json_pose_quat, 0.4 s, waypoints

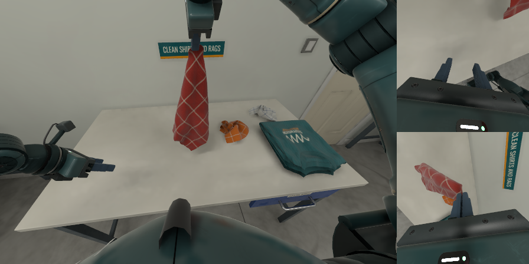R 537 -52 1310, 62 1 -79, 79 1 62, 2. L 387 265 1010, 41 -33 -85, -52 -85 8, 49. Base. Head -7 43. Camera 112 -10 1380, 73 -9 -68, -12 -99 0
{"right": {"position": [0.537, -0.052, 1.310], "rotation": [0.228, 0.665, 0.672, 0.233], "gripper": 0.002}, "left": {"position": [0.387, 0.265, 1.010], "rotation": [0.112, 0.928, -0.250, 0.251], "gripper": 0.049}, "base": [0.000, 0.000, 0.000], "head": [-0.119, 0.750]}

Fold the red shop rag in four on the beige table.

{"right": {"rotation": [0.226, 0.665, 0.673, 0.233], "gripper": 0.000}, "head": [-0.136, 0.756]}
